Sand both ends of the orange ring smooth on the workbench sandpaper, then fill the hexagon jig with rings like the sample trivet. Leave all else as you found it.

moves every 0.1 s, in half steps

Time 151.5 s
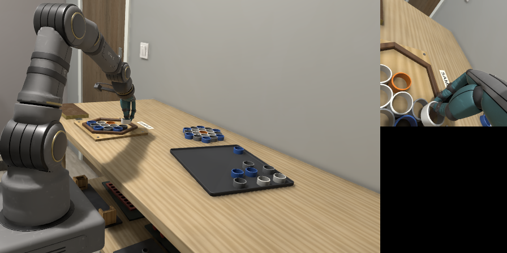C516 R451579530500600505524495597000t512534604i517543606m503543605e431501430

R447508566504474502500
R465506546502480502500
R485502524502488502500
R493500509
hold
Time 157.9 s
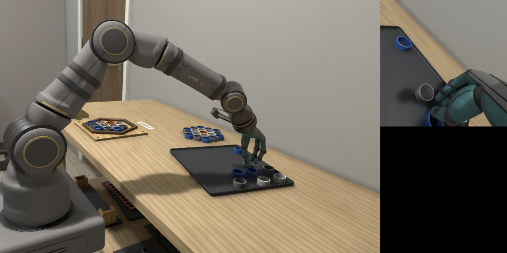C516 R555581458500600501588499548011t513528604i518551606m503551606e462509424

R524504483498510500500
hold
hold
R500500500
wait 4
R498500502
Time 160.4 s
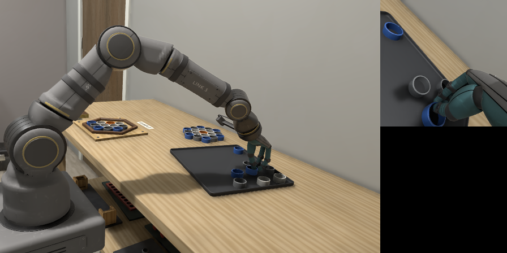C516 R557585456500600500590500545000t512534604i518543605m504544605e464510425

R476464519502484500500m500497499
R452472538502470500500
R430480554502462500500
R409484569502456502500
R398488576502454502500
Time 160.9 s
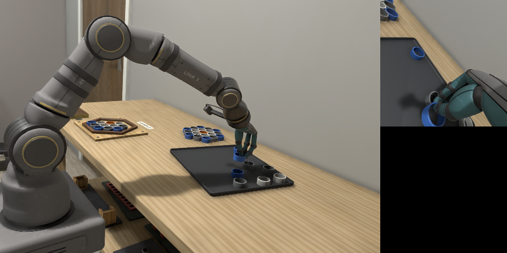C516 R546579465501600501578499562000t512534604i518543605m503543605e458505421

R393490581502452502500
R391492583502452500500
R391494583502452500500
R391494583502454502500
R391496581502454502500
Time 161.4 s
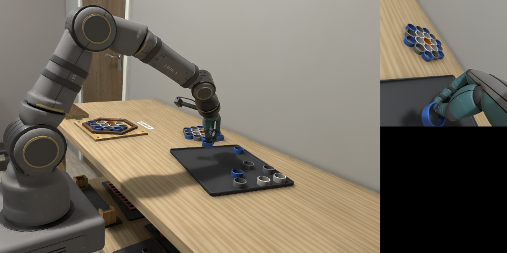C516 R522577483500600502551498586000t512534604i518543605m503543605e451501419

R393496581502454502500
R393498581502452502500
R393498583502452502500
R393500583502454500500
R391502583502454500500
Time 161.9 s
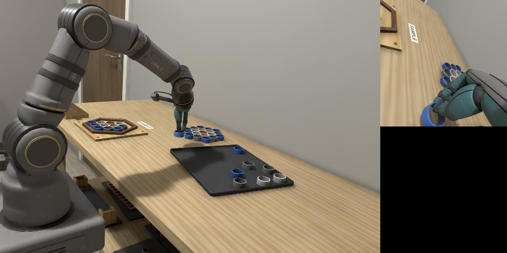C516 R498577501499600503518497598000t512534604i518543605m503543605e448501421

R391502583502454500500
R391504583502454502500e498514536
R393504583502454502500e499518542
R393506581502454502500
R393506581504452502500
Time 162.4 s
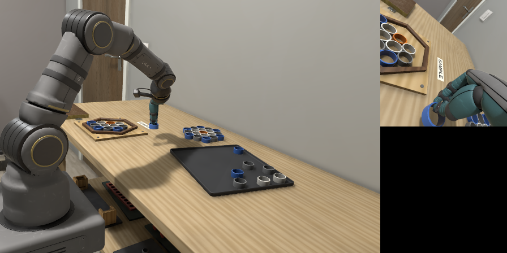C516 R474578519497600504483496598000t512534604i518543605m503543605e447504428

R395508581504454502500t502508498
R402508576504454500500
R413510566502456500500
R435508550502460500500
R454506534502468502500
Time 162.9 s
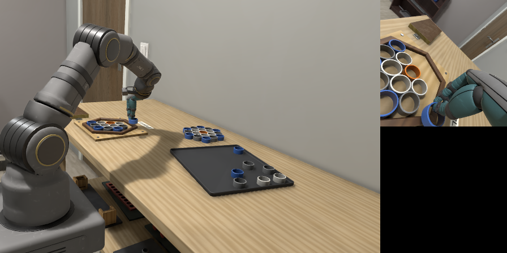C516 R453580535496600504451495587000t513534605i518543605m503543605e449512440

R478504517
R491500507502492502500
R500500500
hold
R502498498500500500500
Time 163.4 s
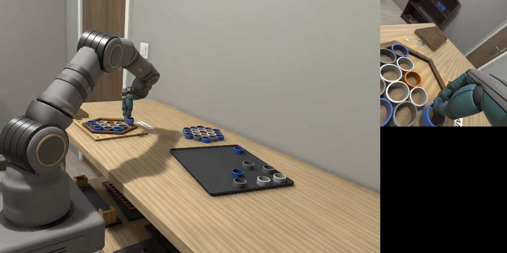C516 R450580538495600505444493582000t513534605i518543605m503543605e450514443

hold
R502500498498500500500
R500506498
R500510498498500502500
R500512498
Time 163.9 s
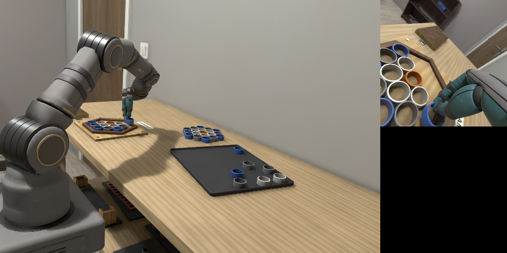C516 R450581537495600504444494582000t513534605i518543605m503543605e450514443

R500510496
R498506496
R498506496
R500506498
R502510498
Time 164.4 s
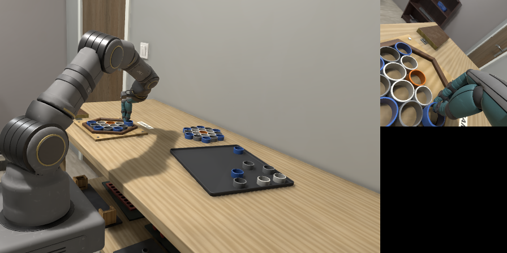C516 R449583537494600504444494582000t513534605i518543605m503543605e450515443

R504512498t502506498i500496499m500498499
R502512498t501502499i500499499m500499499
R502508498t500499500i500501500m500501500
Rt500499500m500502500
Rt500498500i500502500m500503500
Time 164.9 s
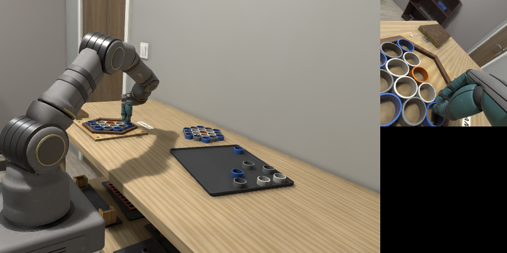C516 R450585537494600504444494582000t513533605i518545605m503545605e451515444

Rt500497500i500502500m500503500
Rt500495500i500505500m500506500
Ri500505500
hold
hold
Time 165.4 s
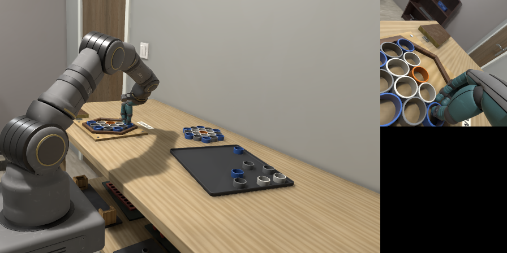C516 R450585537494600504444494582010t513528605i518550605m503551605e451515444

R502498498i500501500
hold
hold
R502482498
R504468498500502500500
R515458490500508500500
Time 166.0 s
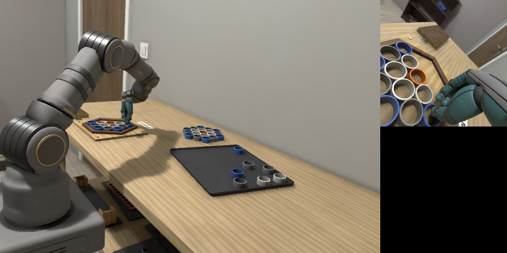C516 R450582537494600504444494583011t513528605i518551605m503551605e450514443

R528462483498516500500
R552470466498528500500
R573480453498536498500
R594486441498542498500
R603490434498544498500
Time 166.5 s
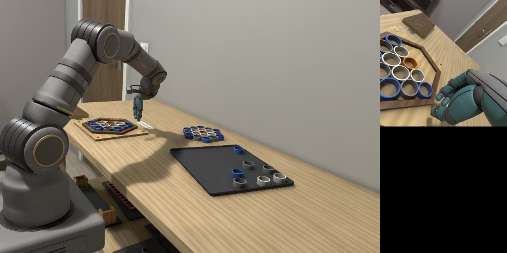C516 R464577528496600503465495593011t513528605i518551605m503551605e449508435

R609492429498546500500
R611496429498544500500
R611498429498544500500
R611498431498544500500
R611498429498544498500
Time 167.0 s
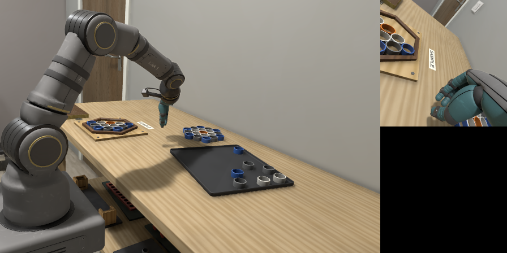C516 R488576513497600504498496600011t513528605i518551605m503551605e449504426

R611500429498544498500
R611500429498544498500
R611502429498544500500
R611504429498544500500
R611506429498544500500
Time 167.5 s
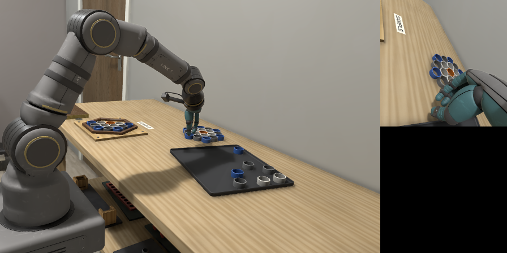C516 R512577497498600503531498595011t513528605i518551605m503551605e452503422

R609506431498544498500
R611506431498546498500e519512510
R611508431498544498500
R611510431498544498500
R611510429498544498500
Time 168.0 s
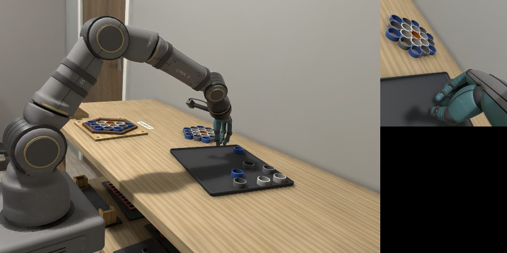C516 R536579482499600502561499579011t513528605i518551605m503551605e457506424

R609512429498546498500
R599512436498544500500
R588512444498544500500
R568510458498538498500
R547508470498530498500
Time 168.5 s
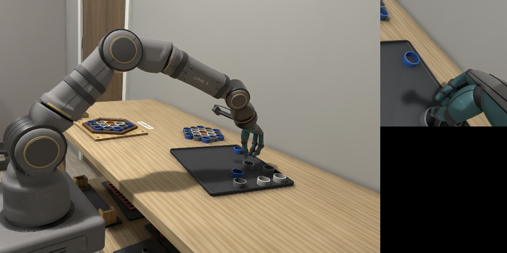C516 R556581470500600501583500556011t513528605i518551605m503551605e464512427

R526506483498518498500
hold
hold
hold
R498508500
R498516502
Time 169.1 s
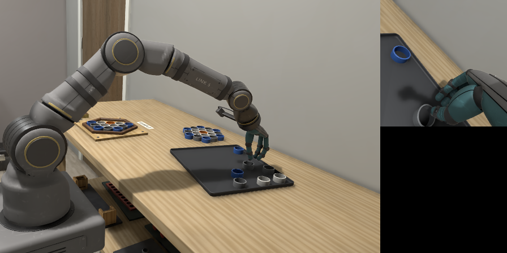C516 R558582468500600500586500551011t513528605i518551605m503551605e465514429

R498522502
R498522500t500503500i500498500m500498500
R500518500t500505500i500496500m500496500
R500512500t500505500i500496500m500496500
R500506500t500505500i500495500m500495500
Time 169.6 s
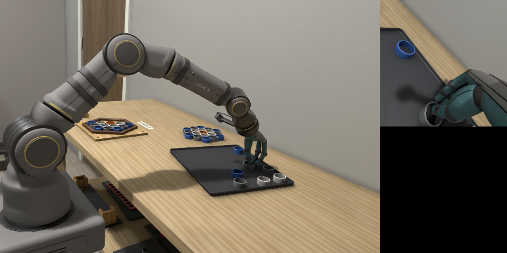C516 R558586469500600500586500551004t513531605i518548605m503548605e466515429

Rt500505500i500495500m500495500
Rt500505500i500495500m500495500
R500498500t500503499i500498499m500500499
R500484500t501506497i499496498m500500499
R498470500t501510496i499495497m500499499
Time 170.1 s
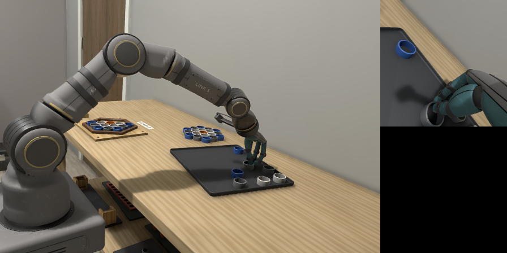C516 R557586469500600500586500551000t513534605i518544605m503545605e466515429

R489460505502494500500m500498499
R474462515502490500500i500494498m500497499
R447472528502484500500t501508497
R424480541500484500500
R403486553500482500500
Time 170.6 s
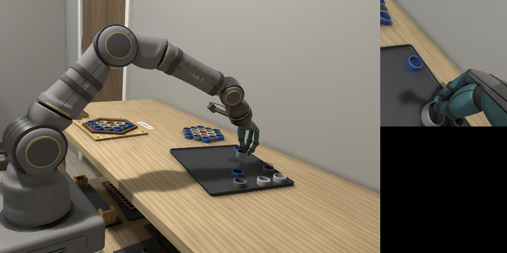C516 R550579473501600501582499558000t512536604i518544605m503545605e460509427

R392488559500484500500
R386492561502482500500
R385492564502482500500
R385494564502482500500
R385494564500482500500
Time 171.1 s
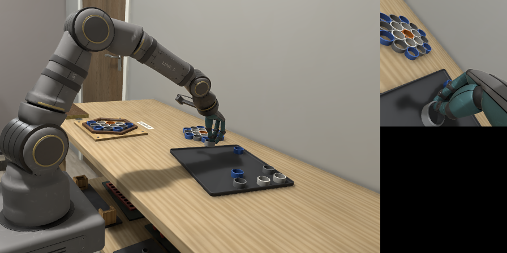C516 R525577486501600502573498568000t512536604i518544605m503544605e447502425

R384494562500482500500
R384494562502484500500
R385496564502484502500
R385498564502482502500
R385500564500482500500
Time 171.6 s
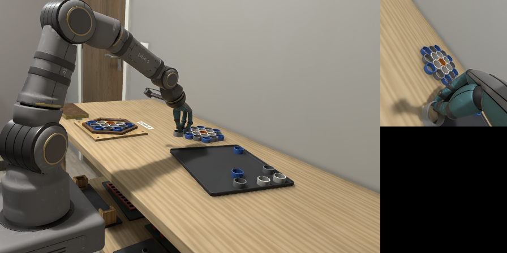C516 R500576500501600503564497577000t512536604i518544605m503544605e438499422

R384500562500482500500
R384500562502484500500
R386500563502482502500
R386500563502482500500
R386502563502482500500e467506524
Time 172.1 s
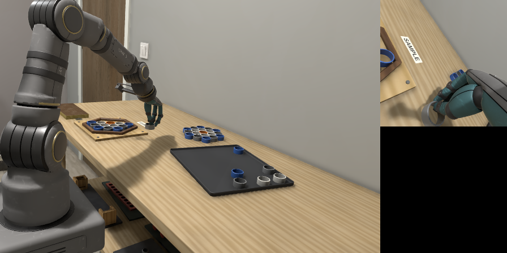C516 R474577514501600504553496585000t512536604i518544605m503544605e432499424

R384502562502482500500
R384504562502482500500
R386504563502484500500
R386506563502484500500
R386508563502482500500
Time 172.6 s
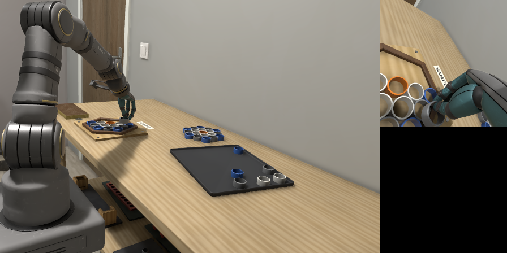C516 R448578528501600505542495591000t512536604i518544605m503544605e424501430

R386508561502482500500
R396508556502482500500
R407508549502484502500
R432506538502486502500
R453506526502488502500
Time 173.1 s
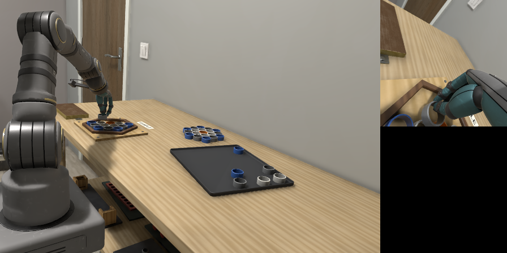C516 R426580540501600506530494595000t512536604i518544605m503544605e418507438

R475504513
R491502505
Rt502508497i499493497
hold
hold
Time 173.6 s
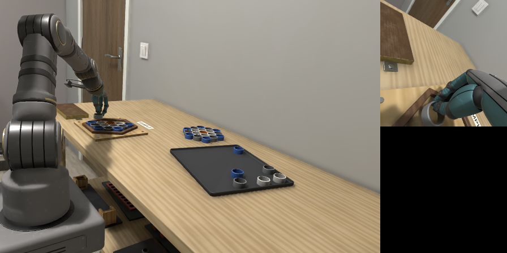C516 R423580542500600507527493596000t513535604i518544605m503544605e417508439

hold
hold
R502502498500500498500
R502506498498500496500
R502516498
R500522500
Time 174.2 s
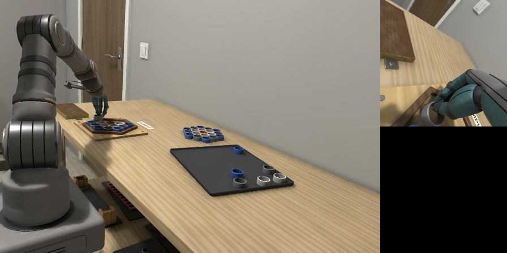C516 R423582542502600506527494596000t513535604i518544605m503544605e417508440

R500524498
R498520496t501506498i499496498
R497512494t500502500i500499500m500499500
R498508496t500499500i500501500m500501500
R500502498t500499500i500501500m500502500
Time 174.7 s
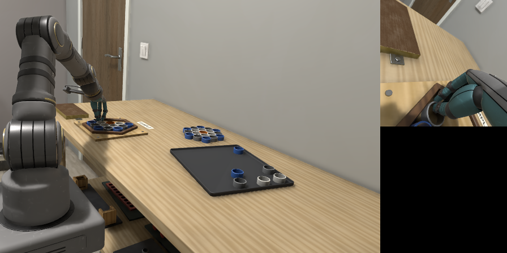C516 R422585541502600506527494596000t512534605i518545605m503545605e416509441

Rt500498500i500502500m500502500
Rt500498500i500502500m500503500
Rt500495500i500505500m500505500
hold
hold
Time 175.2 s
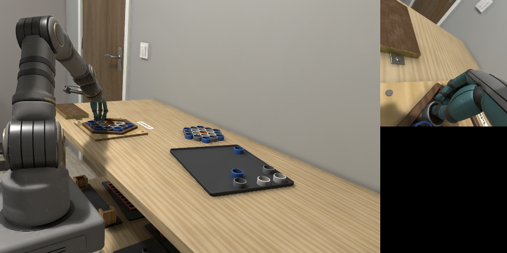C516 R422586541502600506527494596008t512529604i518550605m503550605e415509441

R502482498t500498500i500502500
R504468498
R513458490500504500500
R528462483500510500500
R555472470500514500500
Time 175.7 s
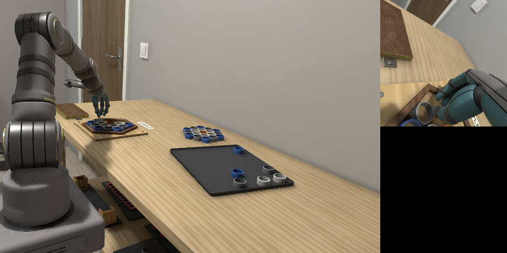C516 R425579540502600506530494595010t512528604i518551605m503551605e416507438

R578482461498516500500
R603490452498516502500
R613492449498516502500
R620494444498516502500
R620494442498516500500
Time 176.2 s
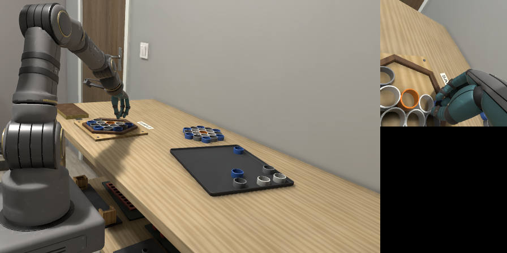C516 R447577529502600505541495591010t512528604i518551605m503551605e423502431

R620496442498516500500
R618496440500516500500
R618496440500516500500
R618496438498518500500
R615498436498516500500
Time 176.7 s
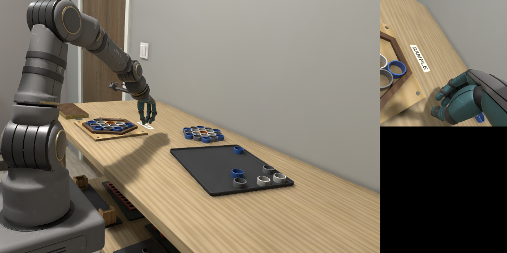C516 R473576516502600504552496585010t512528604i518551605m503551605e430499426

R615498434498516500500
R613500433498516500500
R611500431498516500500
R609500429500516500500
R608500427500516500500
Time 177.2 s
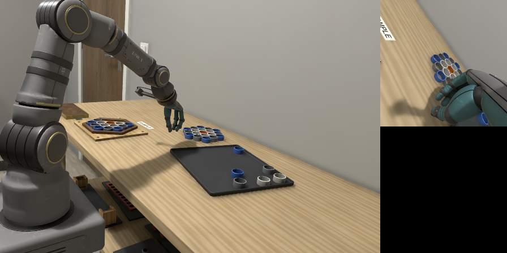C516 R497576501502600503562497578010t512528604i518551605m503551605e436499422

R608502423500516500500
R606504423498516500500
R604504420498516502500
R602504420498516502500
R601504418500516500500
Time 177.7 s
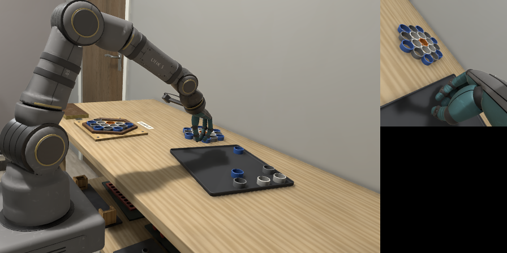C516 R520577484501600502571498570010t512528604i518551605m503551605e444500421

R599506416500516500500e535512504
R599506412498516500500
R597506412498516500500
R596506410498518500500
R594508411500516500500
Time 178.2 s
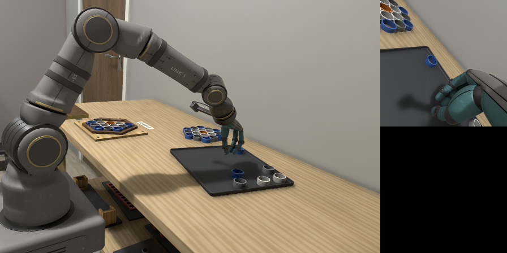C516 R541579465501600501579499561010t512528604i518551605m503551605e452503421

R594510409500516500500
R590510409500516500500
R585510414498516500500
R574510425498516500500
R558508443498514500500
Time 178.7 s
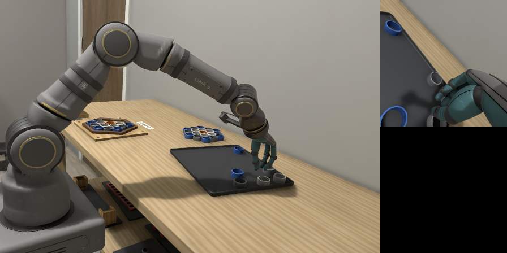C516 R560581447500600500586500551010t512528604i518551605m503551605e464509420

R540506461500512500500
R522504479
hold
R502500498
hold
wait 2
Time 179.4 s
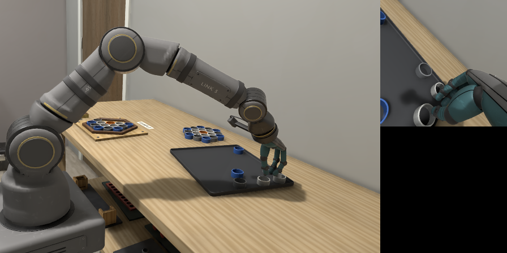C516 R563582443500600500588500548010t512528604i518551605m503551605e468511419

hold
hold
R500500502
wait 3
R498508500
R498516502
R498522502
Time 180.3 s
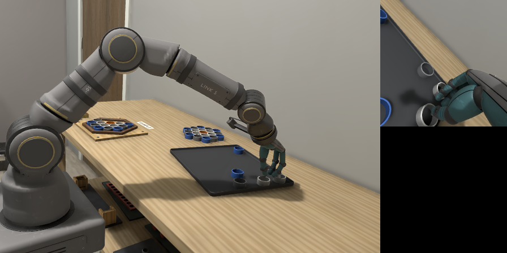C516 R563583444500600500588500548010t512528604i518551605m503551605e468511419

R500522500
R502516498
R502512498t500503500i500498500m501498500
R500506500t500505500i500495500m501496500
R500504500t500505500m500496500
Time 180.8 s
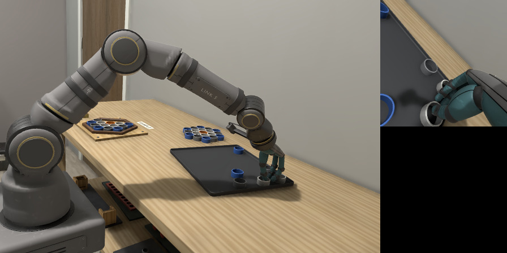C516 R563587443500600500588500548005t512531605i518548605m504548605e469512419

Rt500505500i500495500m500496500
Rt500505500i500495500m500496500
Ri500495500m500495500
R500498500t501502499i500498499m500500499
R500484500t501506497i499497498m500500499
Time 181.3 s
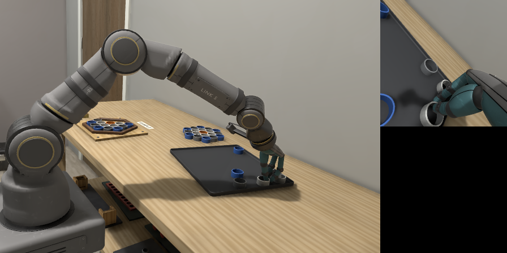C516 R563586443500600500588500548000t512534605i518544606m503545605e469512419

R498470502t501510496i499494497m500499499
R489460509500494498500i499497497m500498499
R474464519500486500500t502511496i500496498m500496499
R452472536500480500500
R430480552502478500500t502510497i500494498
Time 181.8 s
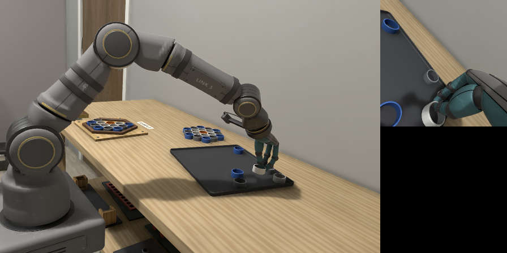C516 R558580447501600500584499555000t512536604i518544606m503545605e465509419

R411486569502478500500
R400490574502478500500
R395492581500476500500
R393494581500476500500
R393494581502476502500
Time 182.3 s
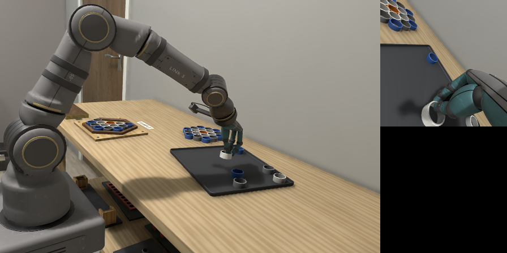C516 R536578464502600501573498568000t512536604i518544606m503545605e452501417

R394494579502478502500
R395496581502478502500
R395496581500478500500t502509497i499493497
R395496581500478500500
R395496581502478500500
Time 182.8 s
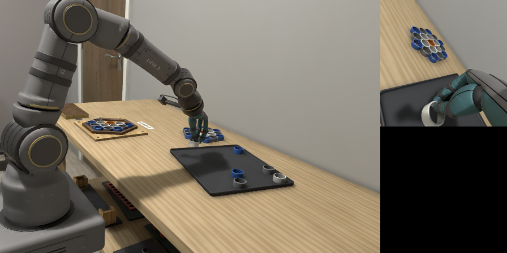C516 R512577482501600502561497579000t512536604i518544605m503544605e442498415

R395498581502478500500
R395500581502478500500
R395500581502478502500
R395500581502476502500
R393500581502476500500
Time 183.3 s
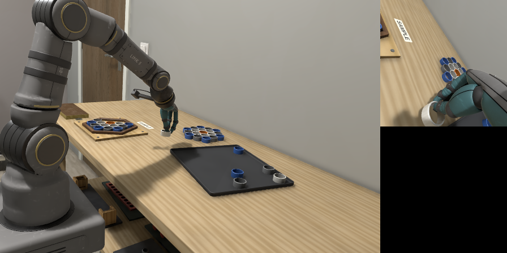C516 R489577500501600504546496589000t512536604i519544605m503544605e438497416

R395500581502478500500
R393502581502478500500
R394504579500478500500
R394504579502478500500
R394504579502478500500
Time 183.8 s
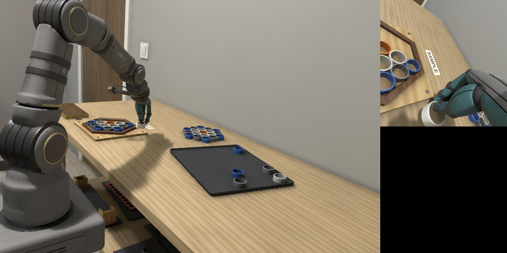C516 R465577517501600505531495595000t512536604i519544605m503544605e435498422

R395504581502478502500e481516548
R395506581502476500500
R395508581502476500500
R396508578502478500500
R404506573502478500500
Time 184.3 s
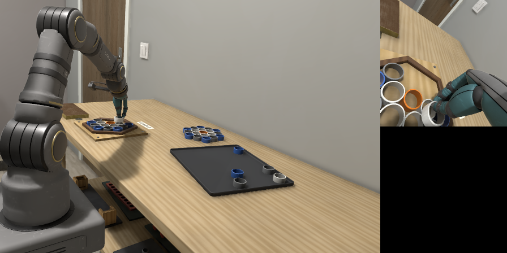C516 R442579535500600505514495599000t512536604i519544605m503544605e431503433

R415508564502478500500
R435506548502480500500
R456506533502486502500
R478502517502492502500
hold
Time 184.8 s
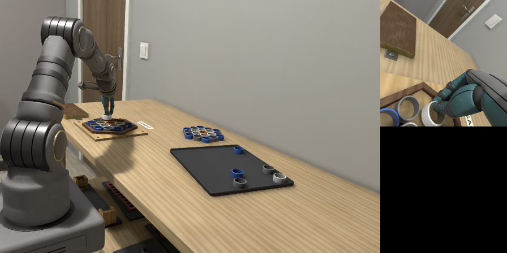C516 R430581544499600506502494600000t512536604i519544605m503544605e429508441

hold
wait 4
R504498498
hold
hold
hold
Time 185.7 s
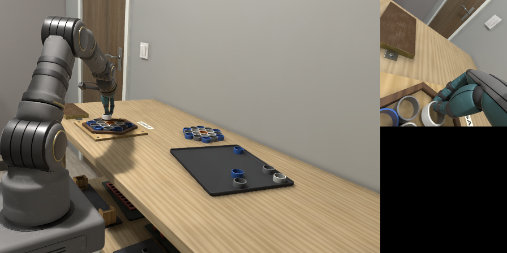C516 R430580544499600506502494600000t512536604i519544605m503544605e429508441

hold
R502502498506500499500
R502504496512500499500
R501508494512500499500
R502510496
R500510498
